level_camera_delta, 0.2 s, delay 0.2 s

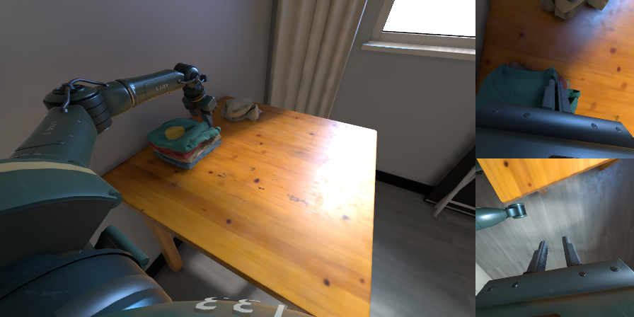R 400 305 116, 0 100 0, 58 0 82, 30. L -113 382 675, 19 93 32, 87 -1 -49, 3. Base. Head 35 40. Camera 1220, 0 64 77, 100 0 0

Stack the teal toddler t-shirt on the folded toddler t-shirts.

R500500500 L501483498500500500501 B500500500 E500500
